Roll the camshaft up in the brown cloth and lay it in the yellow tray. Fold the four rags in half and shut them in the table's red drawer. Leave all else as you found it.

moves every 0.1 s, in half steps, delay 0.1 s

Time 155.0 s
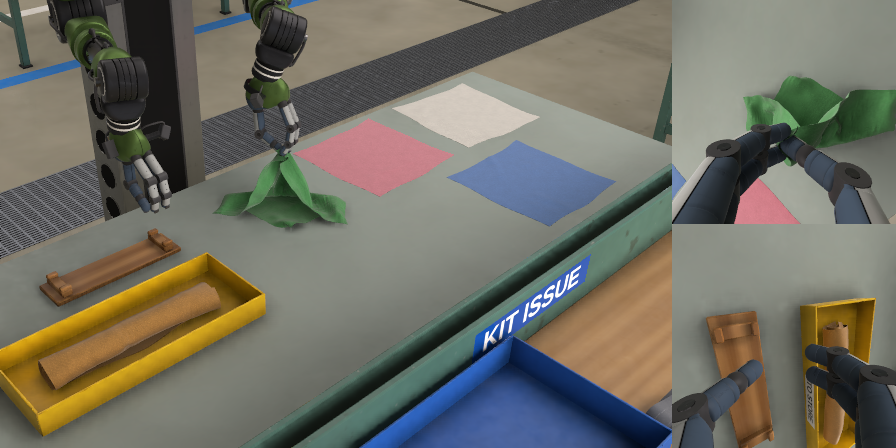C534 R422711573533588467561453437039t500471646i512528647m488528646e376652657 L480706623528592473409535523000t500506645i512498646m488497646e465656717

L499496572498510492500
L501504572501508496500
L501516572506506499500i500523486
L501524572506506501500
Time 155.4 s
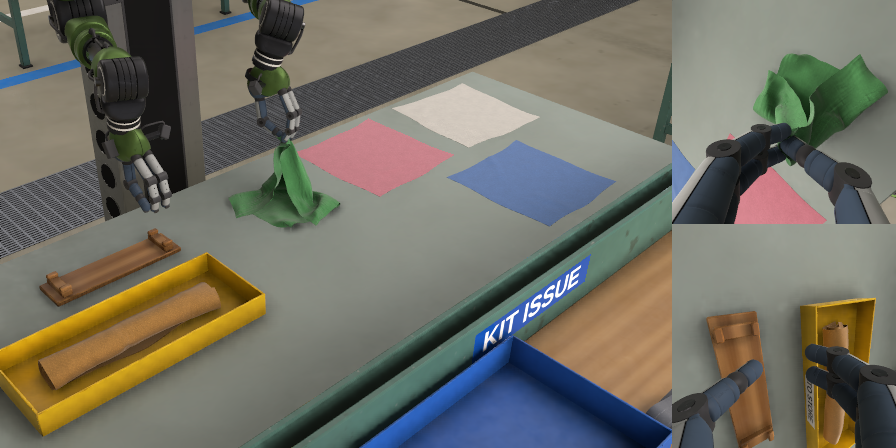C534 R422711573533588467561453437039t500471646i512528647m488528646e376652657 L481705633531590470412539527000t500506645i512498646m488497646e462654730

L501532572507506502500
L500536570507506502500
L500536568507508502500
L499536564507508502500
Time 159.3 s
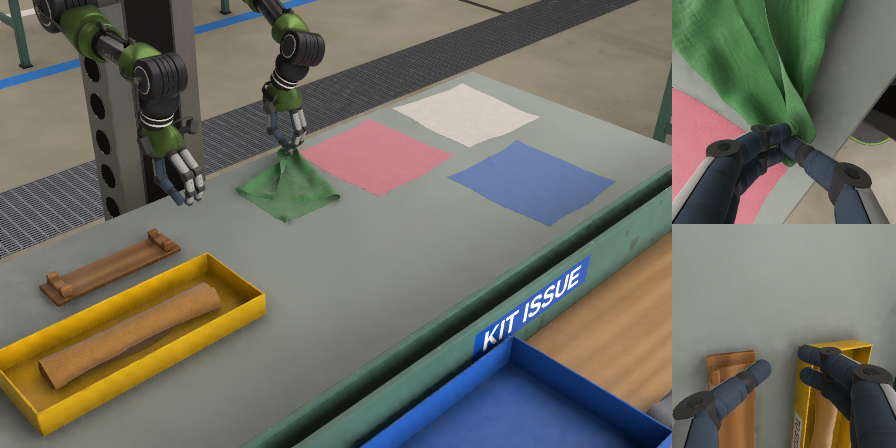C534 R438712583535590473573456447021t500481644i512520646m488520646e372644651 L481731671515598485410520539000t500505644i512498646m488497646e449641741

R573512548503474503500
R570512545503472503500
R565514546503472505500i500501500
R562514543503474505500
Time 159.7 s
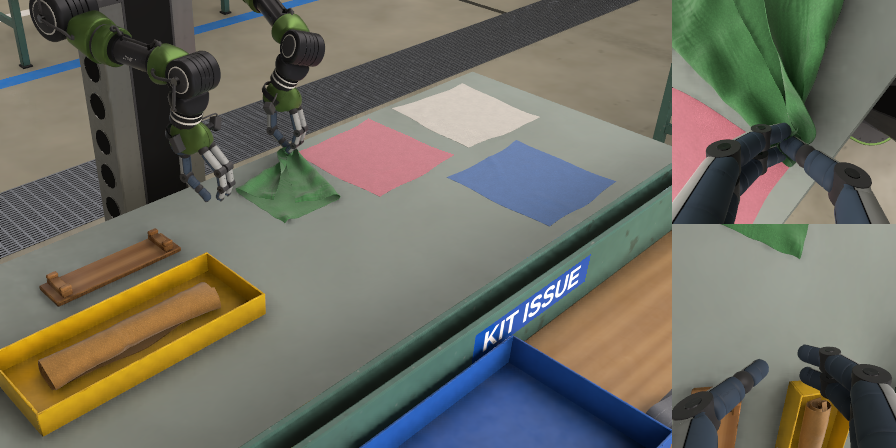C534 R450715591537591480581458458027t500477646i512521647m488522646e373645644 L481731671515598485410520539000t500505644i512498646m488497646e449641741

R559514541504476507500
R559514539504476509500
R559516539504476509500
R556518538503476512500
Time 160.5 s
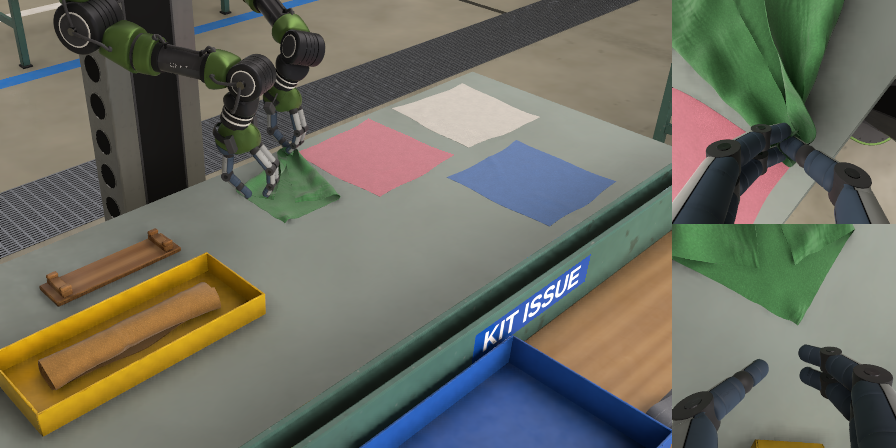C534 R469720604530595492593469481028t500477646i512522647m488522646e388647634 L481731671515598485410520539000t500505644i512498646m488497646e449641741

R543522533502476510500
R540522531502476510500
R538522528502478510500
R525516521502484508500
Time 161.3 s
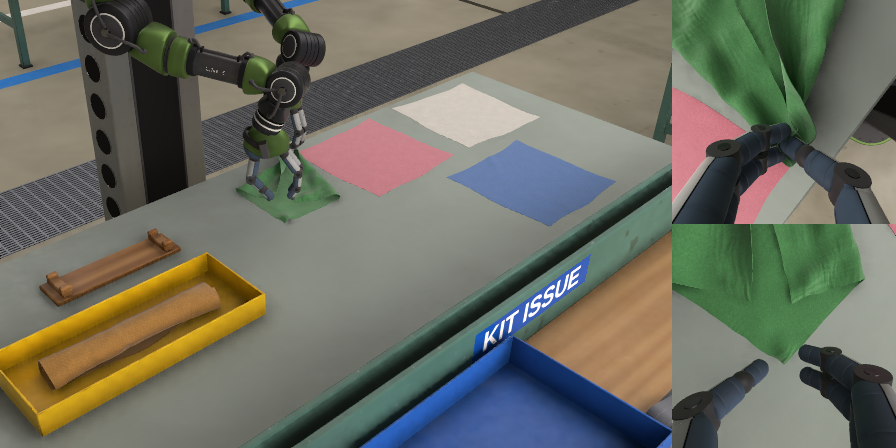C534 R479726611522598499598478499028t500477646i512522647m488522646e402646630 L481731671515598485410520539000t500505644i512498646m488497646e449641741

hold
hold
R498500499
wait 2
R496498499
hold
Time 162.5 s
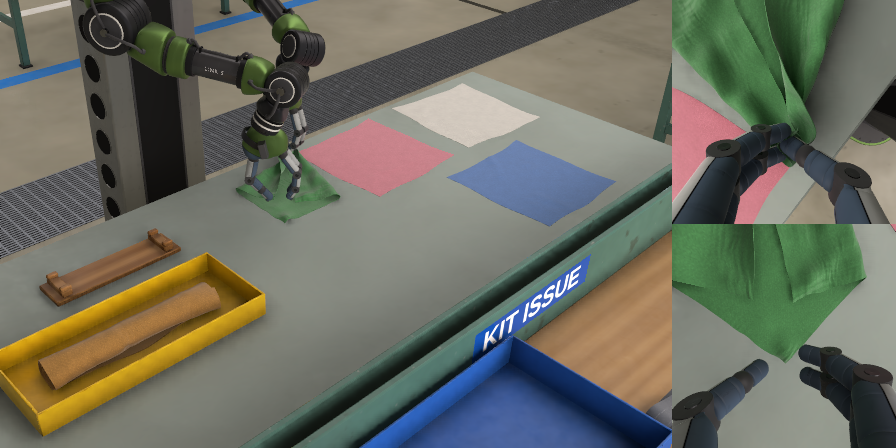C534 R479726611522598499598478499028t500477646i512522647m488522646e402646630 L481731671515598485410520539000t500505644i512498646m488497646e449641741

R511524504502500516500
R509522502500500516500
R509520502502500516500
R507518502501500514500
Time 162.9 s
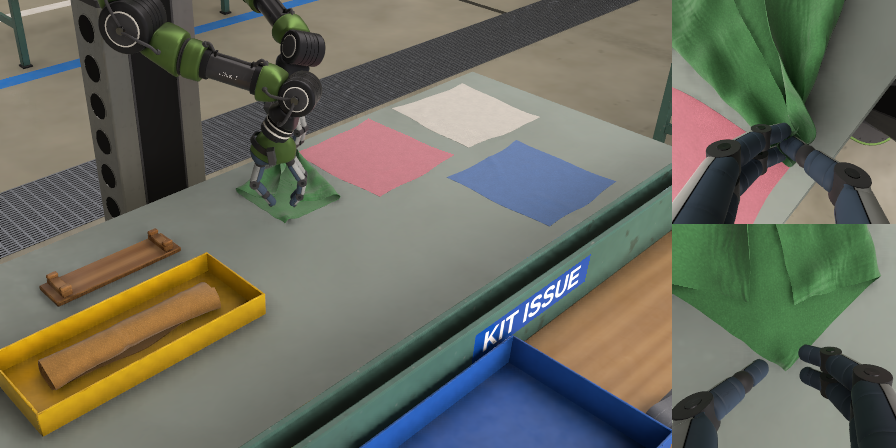C534 R480730611513599500599487499028t500477646i512522647m488522646e411644629 L481731671515598485410520539000t500505644i512498646m488497646e449641741

R504518501501500512500
R502518501500500510500
R500516502500500510500
R500514502500500508500
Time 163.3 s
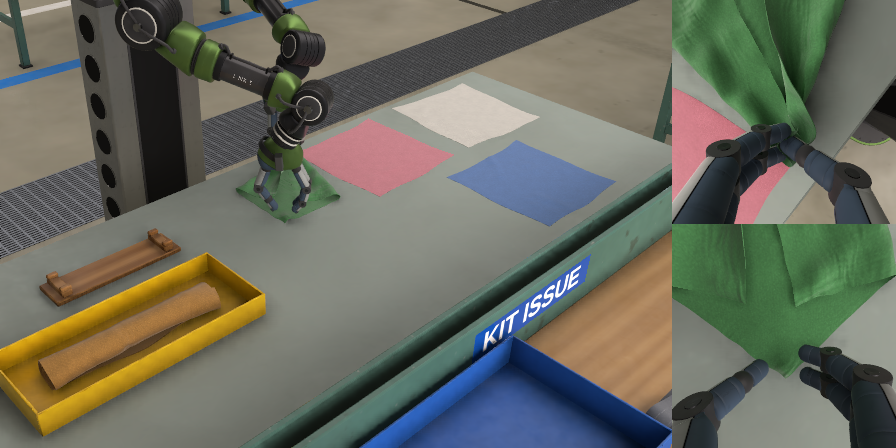C534 R481734611506600501600494499028t500477646i512522647m488522646e419642627 L481731671515598485410520539000t500505644i512498646m488497646e449641741

R499512502500500508500
R500508500499500506500
R498504500
hold
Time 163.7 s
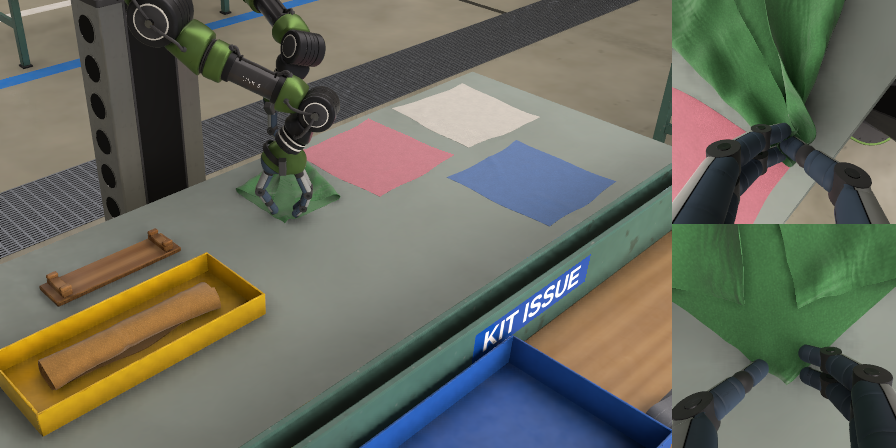C534 R482736611501600501600499499028t500477646i512522647m488522646e424639626 L481731671515598485410520539000t500505644i512498646m488497646e449641741

hold
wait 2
R498502500
R498504500
R498504500
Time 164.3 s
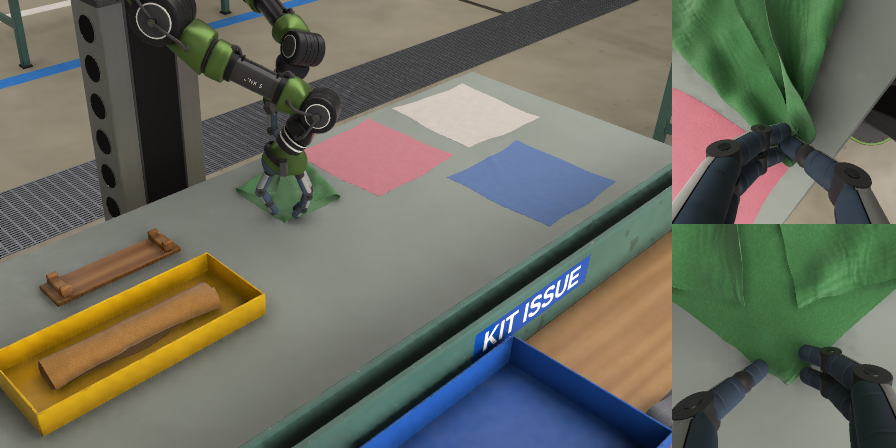C534 R482736611500600501600500499028t500477646i512522647m488522646e425639626 L481731671515598485410520539000t500505644i512498646m488497646e449641741

R498504500
R498506500
hold
R498504500
R498502500
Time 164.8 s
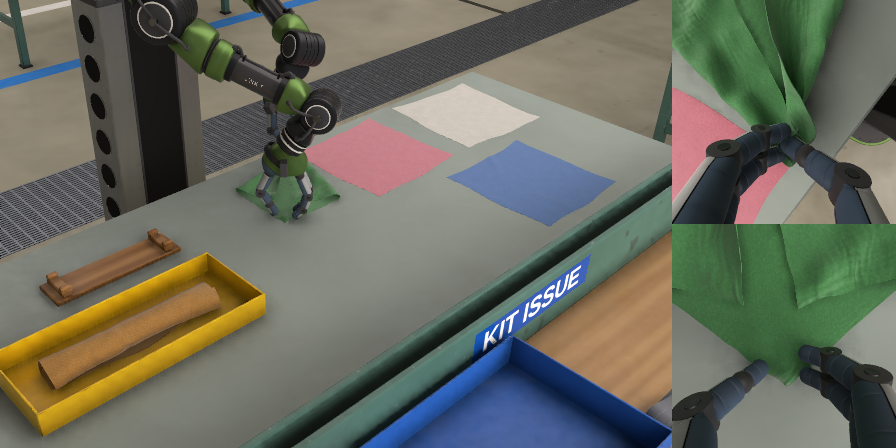C534 R482737611500600500600500499028t500477645i512522646m488522646e426639626 L481731671515598485410520539000t500505644i512498646m488497646e449641741

hold
hold
Rm500501501
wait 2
Rt500505500i500496500m500495500
hold
R498504500t500505500i500496500m500495500
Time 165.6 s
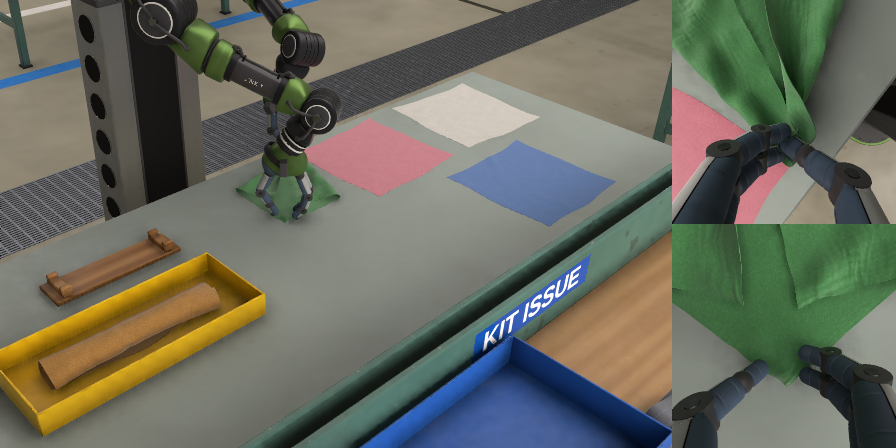C534 R482737611500600500600500499028t500477645i512522646m488521647e426639626 L481731671515598485410520539000t500505644i512498646m488497646e449641741

Rt500504500i500496500m500495500
Rt500504500i500496500m500496500
Rt500504500i500496500m500496500
Rt500504500i500496500m500496500
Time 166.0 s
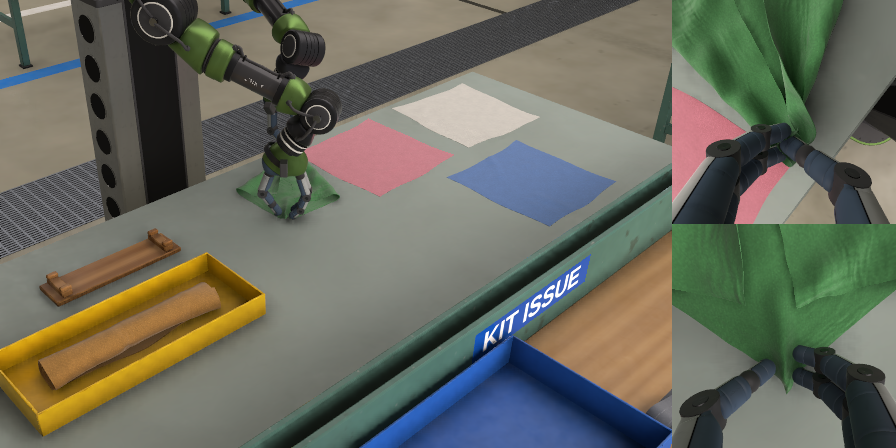C534 R482737611500600500600500499015t500483645i512517646m488515646e426639626 L481731671515598485410520539000t500505644i512498646m488497646e449641741

Rt500503501i500496501m500496501
Rt500503501i500496501m500496501
R496502501t500504500i500496500m500496500
Rt500504500i500495500m500495500
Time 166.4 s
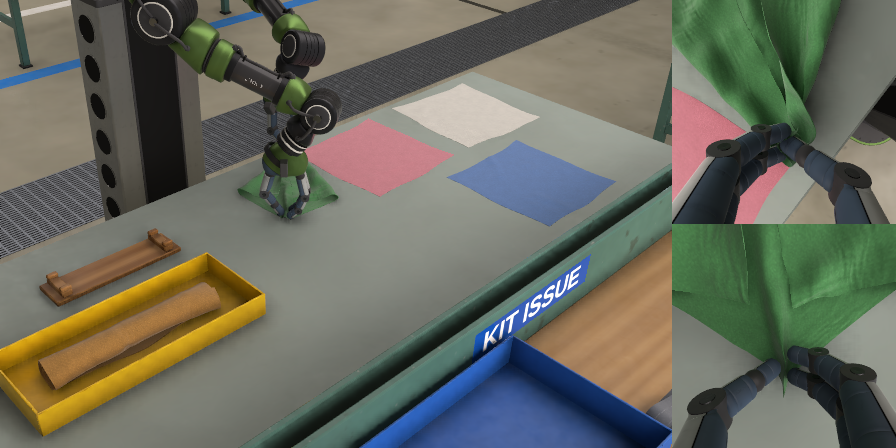C534 R482737611500600500600500499004t500489645i512511647m488509647e426639626 L481731671515598485410520539000t500505644i512498646m488497646e449641741

Rt500504500i500495500m500495500
Rt500504500i500495500m500495500
Rt500500501i500495500m500495500
Rt500500499i500494500m500494500
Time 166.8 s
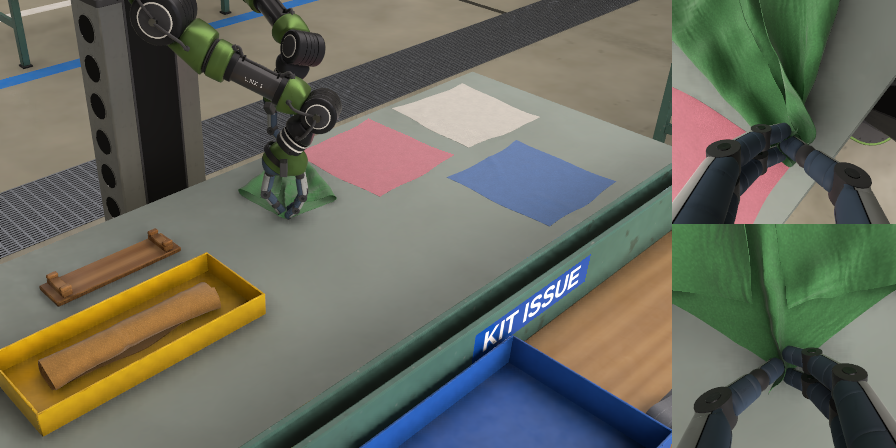C534 R482736611500600500600500499000t500491646i512507647m488505648e425639626 L481731671515598485410520539000t500505644i512498646m488497646e449641741

Rt500502499i500498499m500498499
Rt500515493i500489494m500489494
R496504501t500527485i500481489m500481489
Rt500534478i500475485m500474484
hold
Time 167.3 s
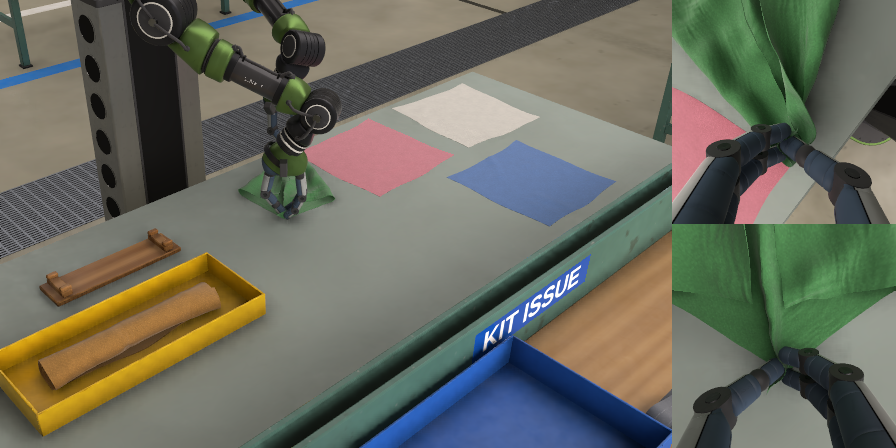C534 R482737611500600500600500499000t500492645i512503646m488504647e425639626 L481731671515598485410520539000t500505644i512498646m488497646e449641741

Rt500532479
hold
R498502500
hold
hold
R498504500
hold
R498502500
hold
hold
hold
R498504500
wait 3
R501492496500500492500 L502494501501496498500
R504480491499500486500 L507488502502492493500
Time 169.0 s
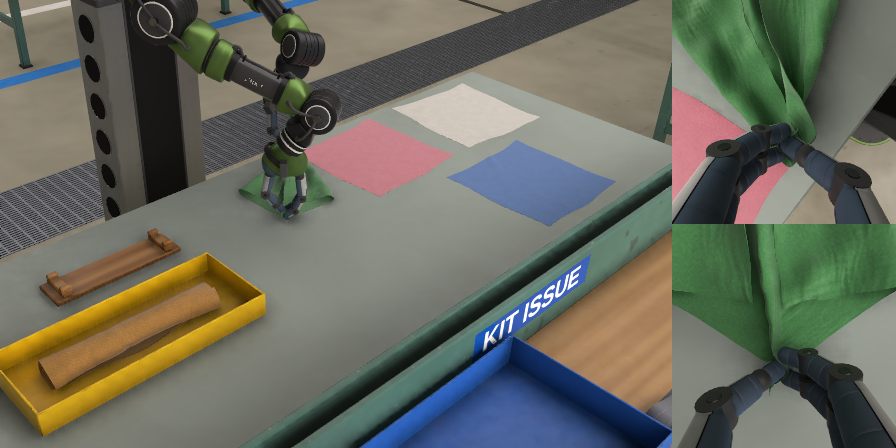C534 R482737611500600500600500499000t500494645i512503646m488503646e426639626 L481731671515598485410520539000t500505644i512498646m488497646e449641741

R507466486499500480500 L511482504502490489500
R508458484499500478500 L513480503501490487500
R510456481498500476500 L515476503501488487500
R512456481498500476500 L519474502504488489500
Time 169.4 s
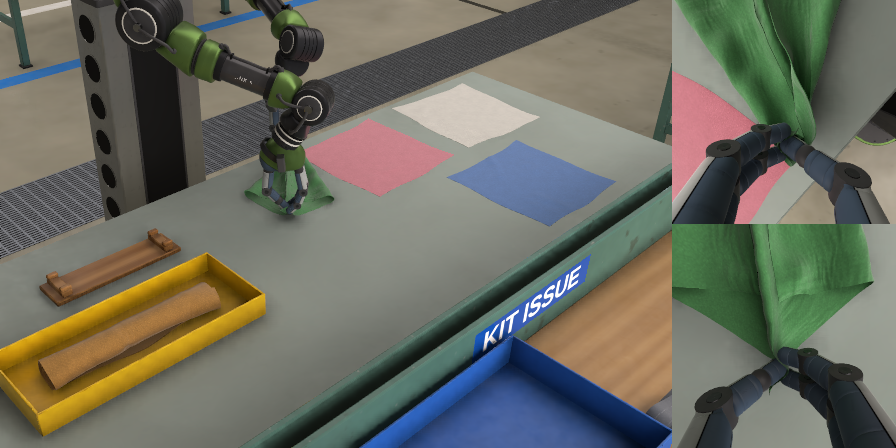C534 R483732609511599500599489499000t500494645i512503646m488503646e418642627 L483728671521597487409524534000t500505644i512498646m488497646e449640743

R516456480498500476500 L521472501504488489500
R518456479501500477500 L522470499503488487500
R522452478501500477500 L524466498500488484500
R524450478500500475500 L526460496498488482500
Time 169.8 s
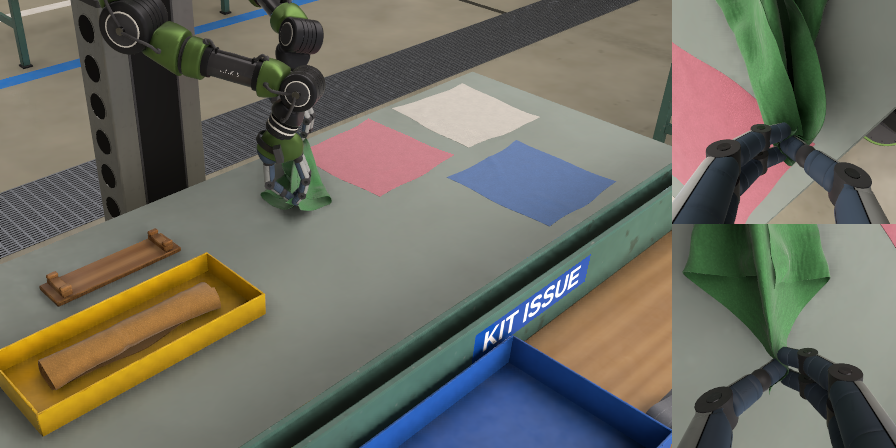C534 R487725606524597500597476499000t500494645i512503646m488503646e410644628 L487724671528595491409530528000t500505644i512498646m488497646e449640744

R529446475498500474500 L530454495497488480500
R533444476498500474500 L533448492497488478500
R537440475500500473500 L538442489496486476500
R541438474500500475500 L542438486496486476500
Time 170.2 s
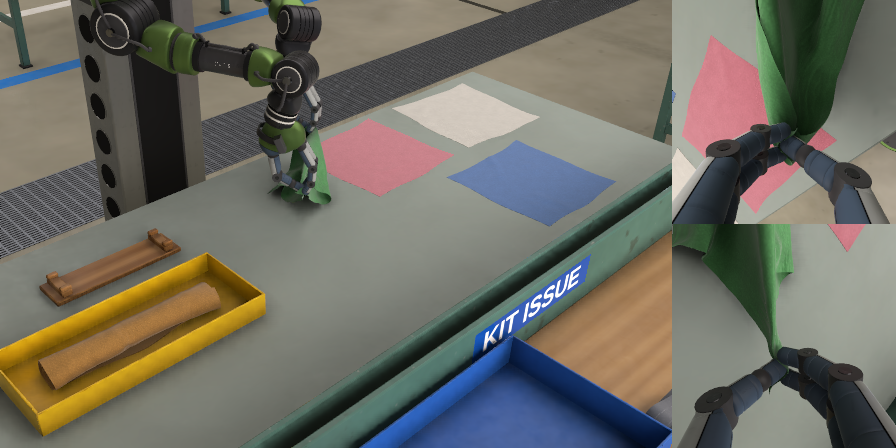C534 R492716602538593499593462499000t500494645i512503645m488502646e406645628 L493716670539592491411540521000t500505645i512498646m488497646e449639746

R545438473500500475500 L545436483496486476500
R547440472500500473500 L545436483497488478500
R547442472500500473500 L547438483495488479500
R547444472500500473500 L547442483495488479500
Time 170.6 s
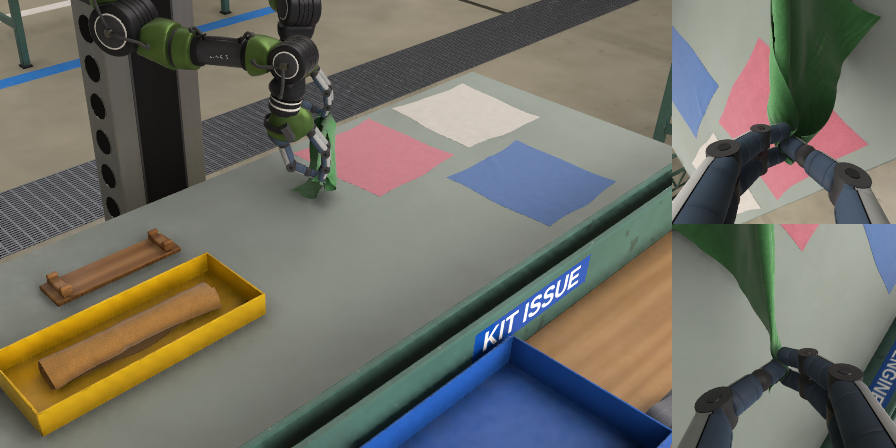C534 R500706597550586500586450499000t500494645i512503645m488502646e406645627 L501706667551586493416552514000t500505645i512497646m488497645e449639746

R547448472500500473500 L547446483496486476500
R545454473498500476500 L545452481496486476500
R543458475499500480500 L543458482497490480500
R543462475499502486500 L543462482499492486500
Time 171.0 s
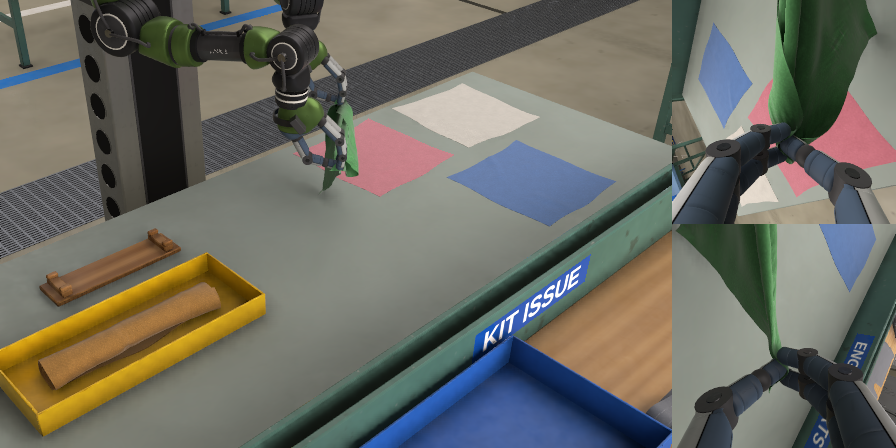C534 R508697592562578500578438499000t500494645i512502645m488502646e407645626 L509697664562578495422562506000t500505645i512497646m488497645e451640744

R543464475499502488500 L543464483500496490500
R543466475500500490500 L543466483500496492500
R544470477500500492500 L545468483500496492500
R544470477500500492500 L543470483500496492500
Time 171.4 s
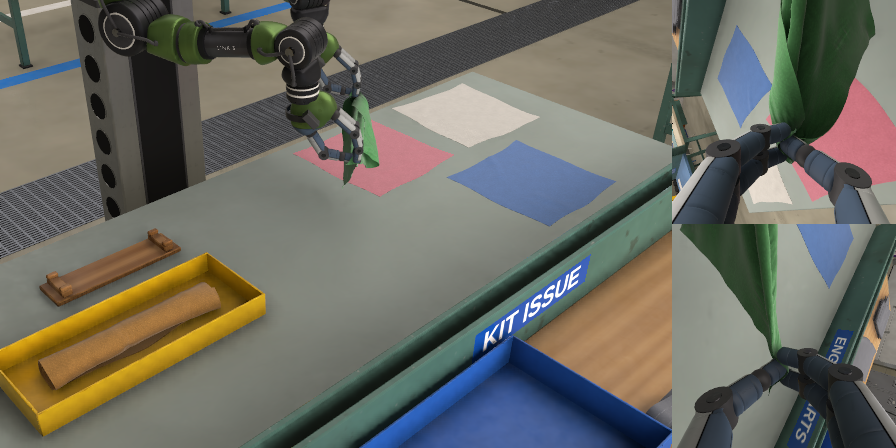C534 R515692589567574499574433499000t500494645i512502645m488502646e411643624 L516692661566575496425566504000t500505645i512497646m488497645e452642739

R544472477500500492500 L545472481500496490500
R544472477500500492500 L545474481500496490500
R544476477500500492500 L545476481500496490500
R544478479500500492500 L545478481500496492500
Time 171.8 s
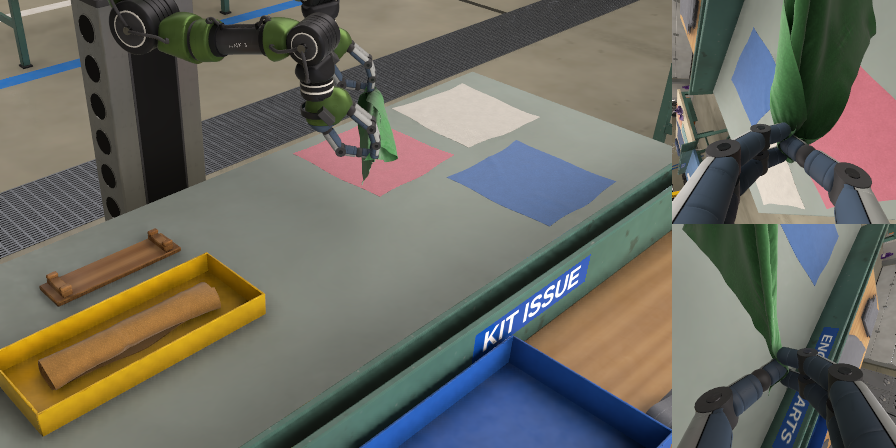C534 R524687584570571499571430499000t500494645i512502645m488502646e417641621 L524687658570571498429570502000t500505645i512497646m488497645e453644733

R546480479500500490500 L544482479500496492500
R542484480 L542484480500498492500
R529488485499500494500 L530490487
hold
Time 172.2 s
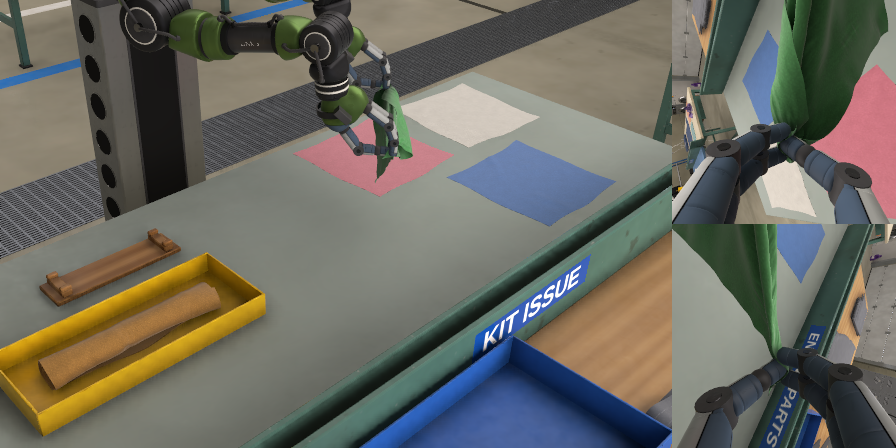C534 R531684581574568499568426499000t500494645i512502645m488502646e423639618 L532684654573568499432573501000t500506645i512497646m488497645e456645727

L504496499
R498498500
hold
hold
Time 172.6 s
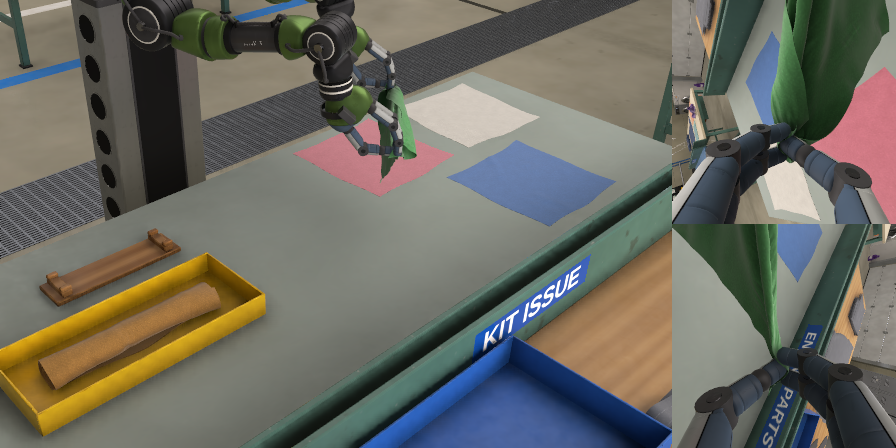C534 R533684580574567499567426499000t500494645i512502645m488502646e424638617 L534683654574567499433574501000t500506645i512497646m488497645e457646725

hold
hold
hold
hold
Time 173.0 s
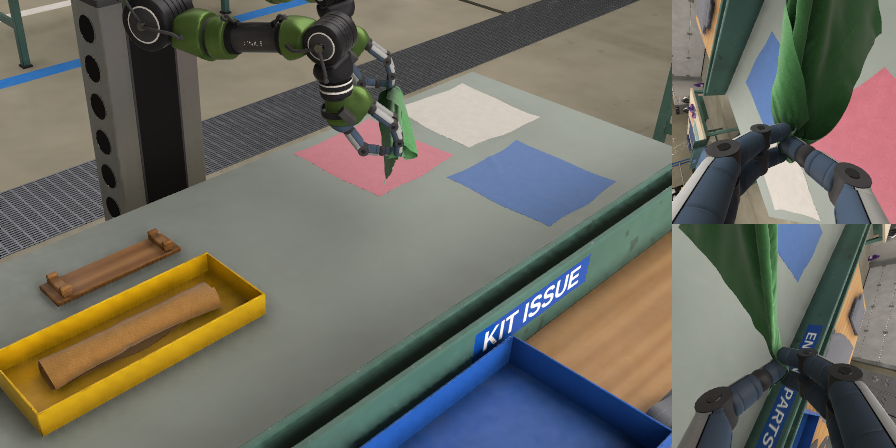C534 R533684580574567499567426499000t500494645i512502645m488502646e425638617 L534683653574567499433574501000t500506645i512497646m488497645e457646725

hold
hold
hold
hold
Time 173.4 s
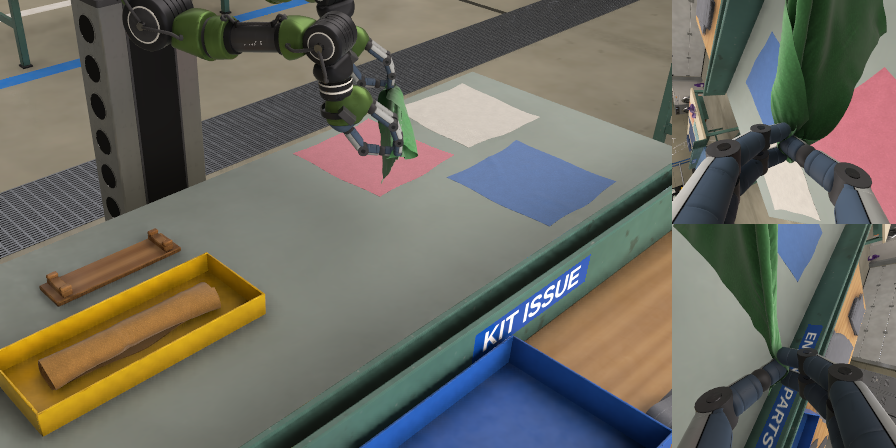C534 R533684580574567499567426499000t500494645i512502645m488502646e425638617 L534683654574567499433574501000t500506645i512497646m488497645e457646725

hold
hold
hold
R496512499 L496514501500498500500
R494528499500500502500 L492530502499498502500
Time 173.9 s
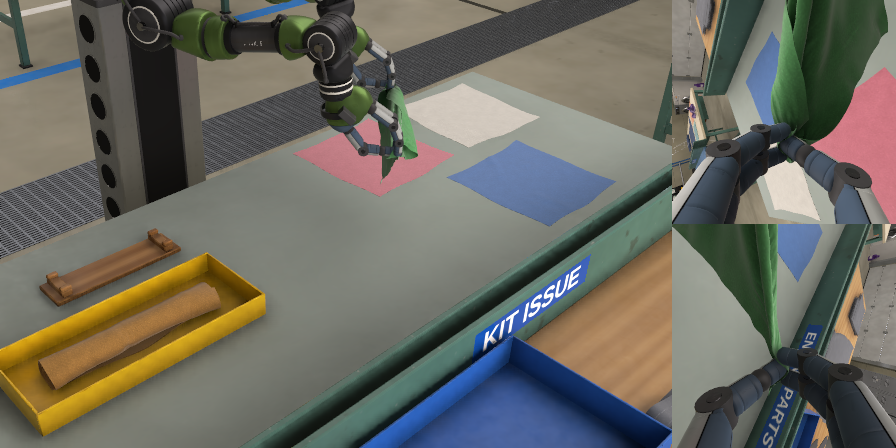C534 R533684580574567499567426499000t500494645i512502645m488502646e425638617 L534683653574567499433574501000t500506645i512497646m488497645e457646725

R490540500 L488542501
R486542501501500504500 L486544501499500504500
R484540502501500504500 L484544502
R482536500501500504500 L480542503501500504500
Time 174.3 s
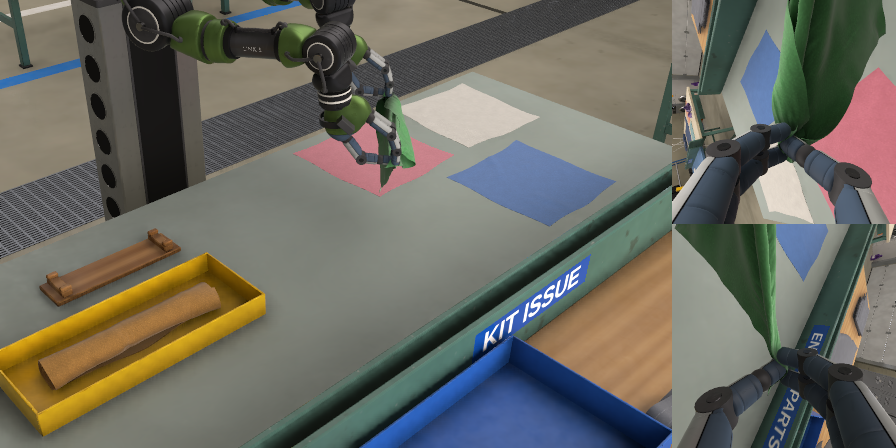C534 R532689580573568499568427499000t500494645i512502645m488502646e424638617 L532689653573568499432573500000t500505645i512497646m488497645e457645726

R480534501499500504500 L478538503501498504500
R478532501499500504500 L476534502
R473528500499500504500 L474530502499498504500
R471526501501500504500 L471526501499500504500
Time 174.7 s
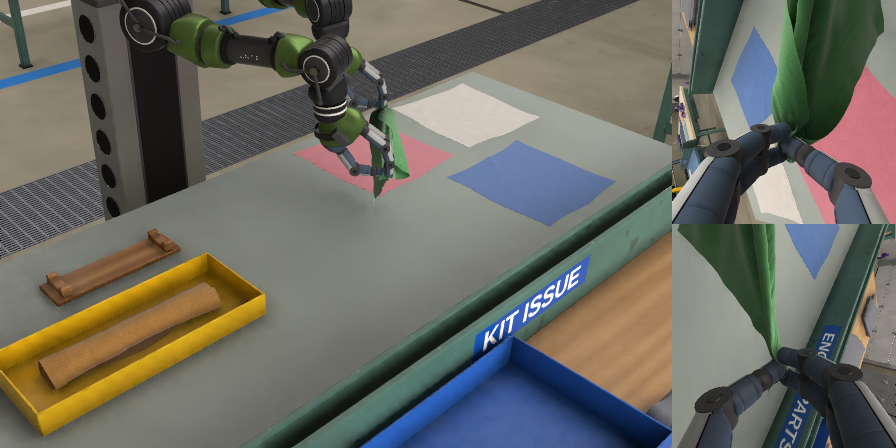C534 R529696580571570499570429499000t500494645i512502645m488502646e423639617 L529696654572570500430572500000t500505645i512497646m488497645e456645727

R465522500501500504500 L467522502499500504500
R461520501501500504500 L462520503501500504500
R457518502499500504500 L455520502501500506500
R453518501499500504500 L453520501
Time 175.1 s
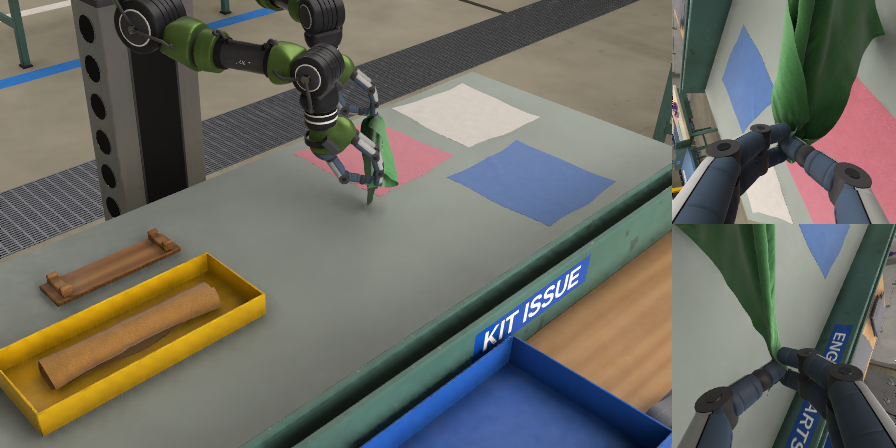C534 R525699580570572500571430499000t500494645i512502645m488502646e420640618 L525699653570571500429570500000t500505645i512497646m488497645e456645729

R451520501499500504500 L451520501499500504500
R451522499501500504500 L451522501499500504500
R451526499501500506500 L451524503499500506500
R451528499499500506500 L450528504500500508500
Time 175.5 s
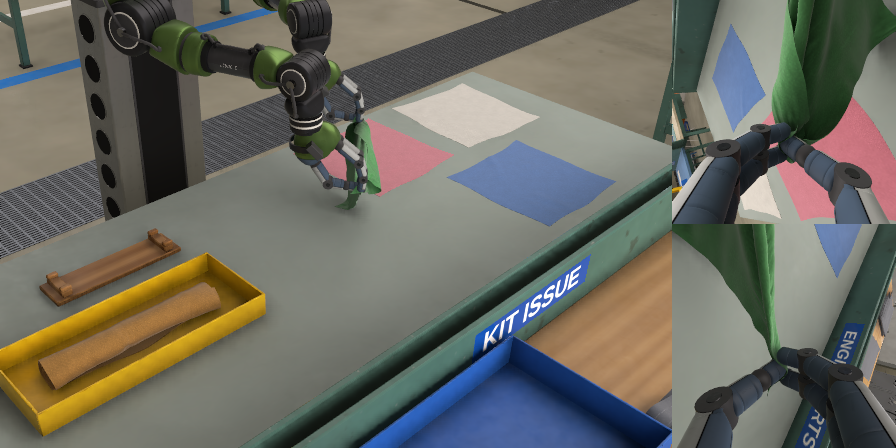C534 R517703581568573500573432499000t500494645i512502645m488502646e415642620 L518703653568573500427568500000t500505645i512497646m488497645e457644732

R449532502500500508500 L449532502500500508500
R447534500499500506500 L447534502500500508500
R445536501500500508500 L445536503500500508500
R445536501499500506500 L445538503500500508500
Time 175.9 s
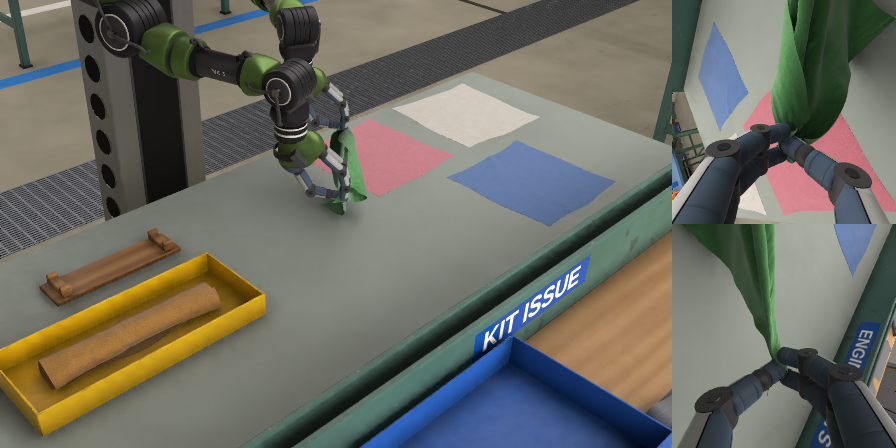C534 R508709581565576500576435499000t500494645i512502645m488502646e410644622 L509709654565576500424565500000t500505645i512497646m488497645e458644735

R445538503500500508500 L445540501500500508500
R445538501500500508500 L445540503500500508500
R445540501500500508500 L445540503500500508500
R445542501500500508500 L445542503500500510500
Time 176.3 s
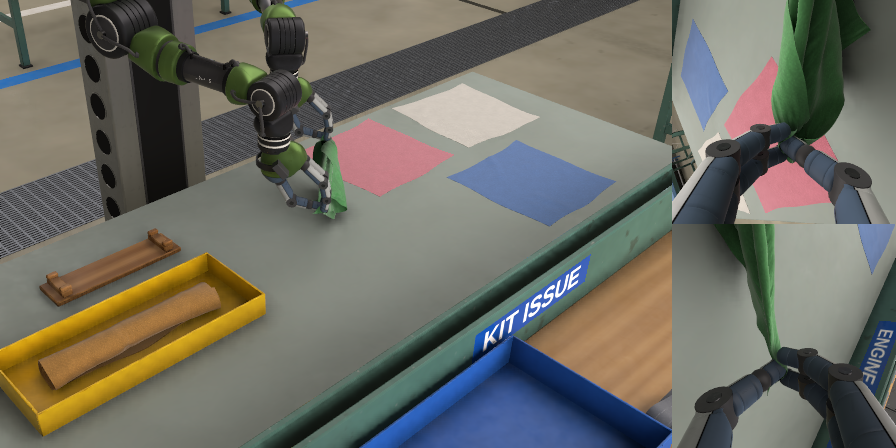C534 R499715581561579500579439499000t500494645i512502645m488502646e405645624 L500715654562579500421562500000t500505645i512497646m488497645e460644736

R447542500500500510500 L445544503500500510500
R445544501498500511500 L445544503500500510500
R447544500498500511500 L447546502501500512500
R449544502498500511500 L449544502501500512500
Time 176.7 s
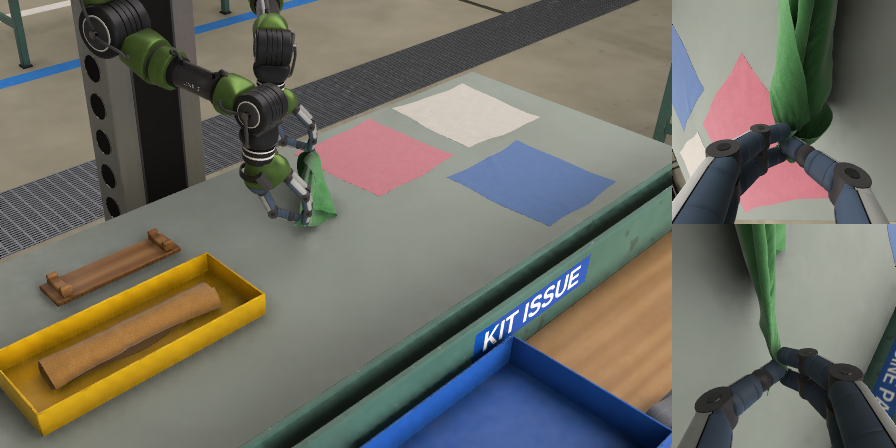C534 R490722581557582500582443499000t500494645i512502645m488502646e402646625 L491722654557582500418557500000t500505644i512497646m488497645e463644737

R453538501500500510500 L453538501499500513500
R457532502500500510500 L457534502498500511500
R461526501500500510500 L461528501498500511500
R465522500500500510500 L465522500500500510500
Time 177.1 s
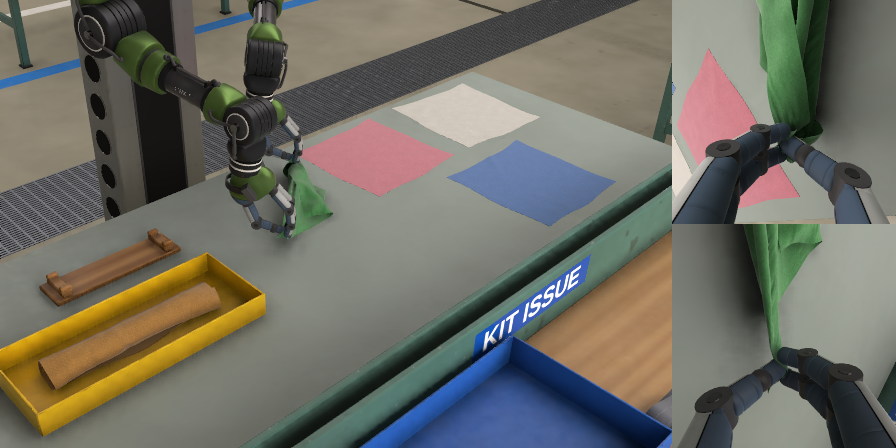C534 R483729581553585500585447499000t500494644i512502645m488502646e399646626 L484728654553585500415553500000t500505644i512497646m488497645e465644736

R469518501500500510500 L467518502500500510500
R471516501500500508500 L472516503500500508500
R476512502500500508500 L476512502500500508500
R480508501499500506500 L480510501500500508500
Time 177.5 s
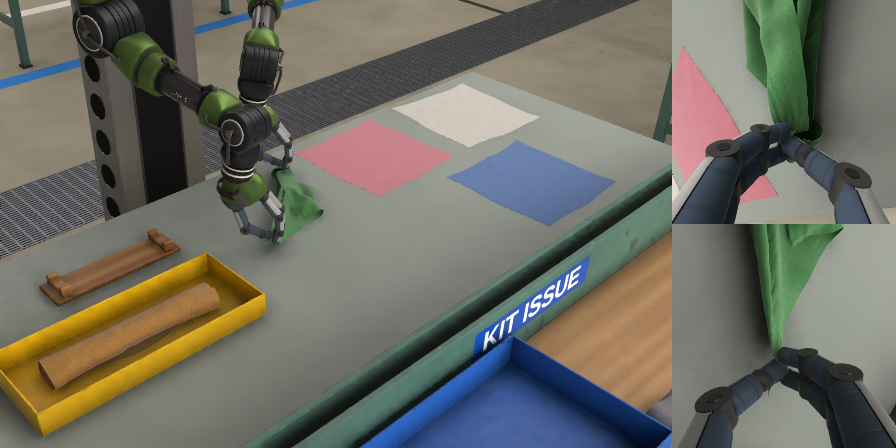C534 R477733581547588500588453499000t500494644i512503645m488502646e399646626 L477733654547588500412547500000t500505644i512497646m488497645e466644735

R486504501499500506500 L486504501
L492502502
Rt500530480
hold
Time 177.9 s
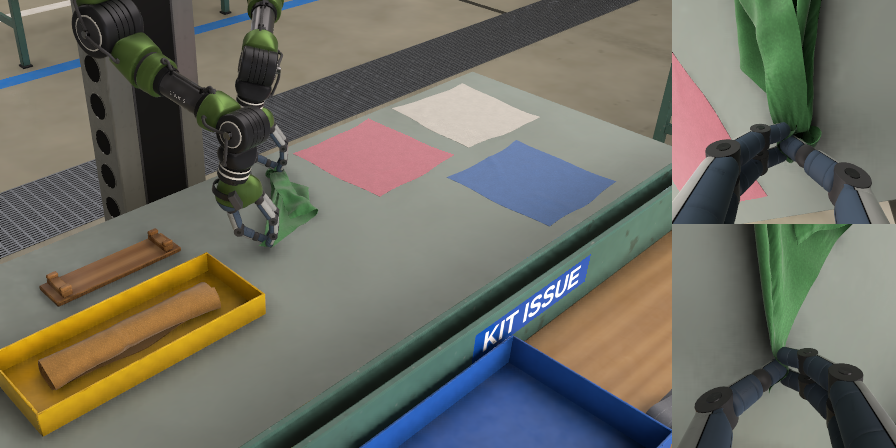C534 R474734581544590500590456499000t500494644i512503645m488502646e398646626 L475734654544590500410544501000t500505644i512497646m488497645e466644734

hold
Lt500474483i500520488m500519489
Lt500491493i500504495m500503496
Lt500513500i500485500m500485501
Lt500521501i500479501m500480501
Lt500523502i500478501m500478501
